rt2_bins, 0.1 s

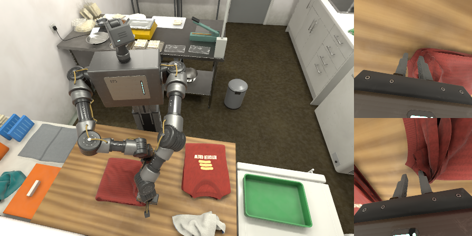R 399 100 35, 3 17 -99, -20 -96 -17, 27. L 606 64 34, -3 -13 -99, -20 -97 13, 25. Base. Camera 864 252 1143, -61 0 -79, 4 100 -3

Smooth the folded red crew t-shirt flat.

0 128 130 132 128 128 128 191 129 130 132 130 128 128 198 128 128 128
